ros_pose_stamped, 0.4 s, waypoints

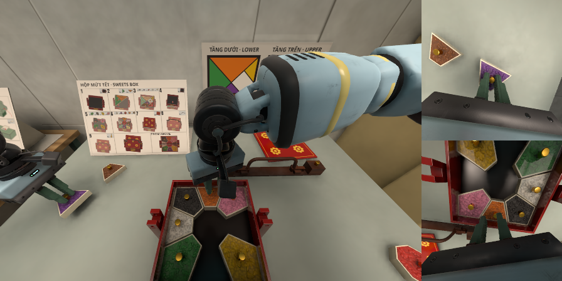R 409 -9 127, 0 0 -100, -39 92 0, 23. L 412 411 72, -1 -16 -99, -100 10 0, 12. Base. Head 0 41. Camera 220 1 450, 75 0 -66, 0 -100 0
right_pose: {position: {x: 0.4094, y: -0.0087, z: 0.1272}, orientation: {x: 0.199, y: -0.980, z: 0.001, w: 0.001}}
right_gripper: {position: 0.0225}
left_pose: {position: {x: 0.4120, y: 0.4111, z: 0.0718}, orientation: {x: 0.670, y: -0.738, z: 0.055, w: 0.059}}
left_gripper: {position: 0.0124}
base: {forward: 0.0000, left: 0.0000, turn_left: 0.000}
head: {pan: 0.001, tilt: 0.724}

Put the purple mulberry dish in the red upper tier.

right_pose: {position: {x: 0.3854, y: -0.0893, z: 0.1699}, orientation: {x: 0.193, y: -0.981, z: 0.000, w: 0.001}}
left_pose: {position: {x: 0.3929, y: 0.3547, z: 0.1486}, orientation: {x: 0.588, y: -0.805, z: 0.046, w: 0.067}}
left_gripper: {position: 0.0000}
base: {forward: -0.0002, left: 0.0000, turn_left: 0.000}
